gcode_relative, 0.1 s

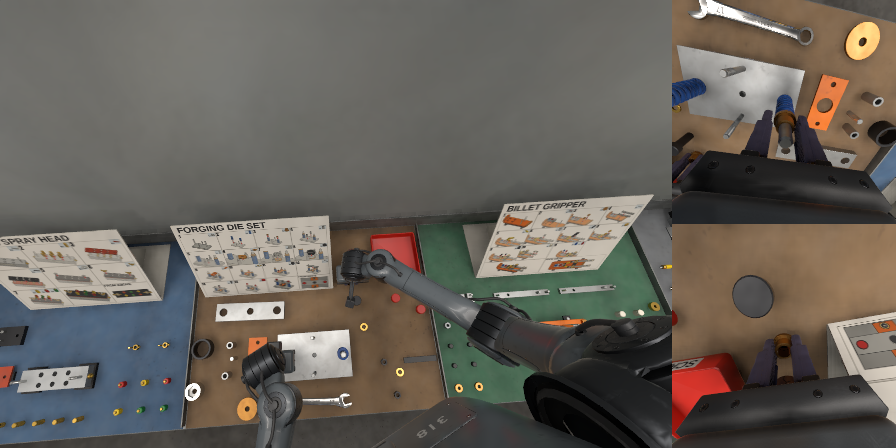R 345 -158 20, 0 0 -100, 42 91 0, 23. L 236 127 119, 0 0 -100, 42 91 0, 33. Base. Head -29 69. Camera 209 -27 995, 32 -17 -93, -48 -88 0

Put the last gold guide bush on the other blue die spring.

T1 G91 G1 X0.0 Y0.0 Z0.0 A0.0 B0.0 C0.0 S0.0
